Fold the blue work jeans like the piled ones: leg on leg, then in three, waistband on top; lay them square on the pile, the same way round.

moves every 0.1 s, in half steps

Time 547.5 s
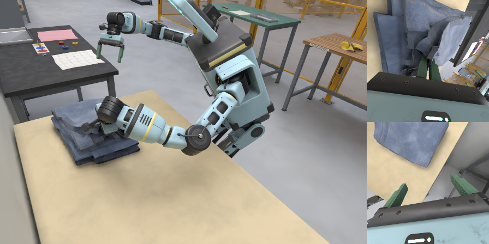C536 R410628552487583446403500524110e464610638 L429653444464574557460433562007e520640414

L483504467507502505500
L483508467507502505500
L486510470507502505500
L487510474507502505500
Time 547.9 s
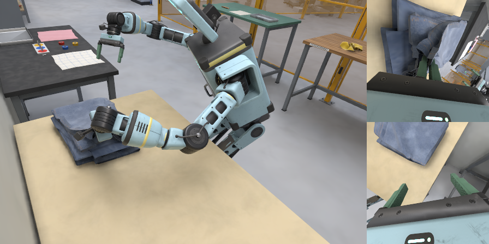C536 R410628552487583446403500524110e464610638 L425655437463569562463428559007e518639415

L488510478507500507500
L491514481507500507500
L494518484507500505500
L494518487507500505500
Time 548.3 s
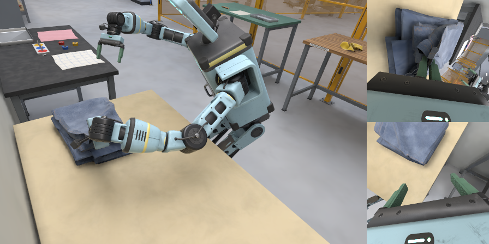C536 R410628552487583446403500524110e464610638 L424657433461565565466424556007e517640416

L495518491507498505500
L496518493507498505500
L497518494506498503500
L499514496506500503500
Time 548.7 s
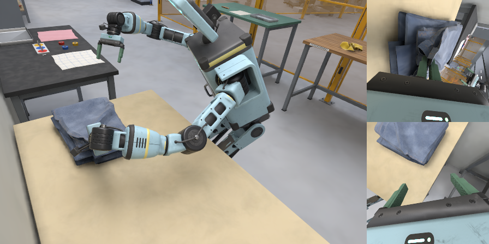C536 R410628552487583446403500524110e464610638 L423661432459560568469420552007e517643417

L499508499
hold
hold
hold
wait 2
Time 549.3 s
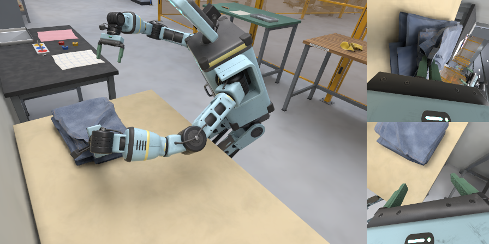C536 R410628552487583446403500524110e464610638 L423662432458559569469419550007e517643417

L503504503497496500500
L505506509496496498500
L507508510496496498500
L505506512497496497511
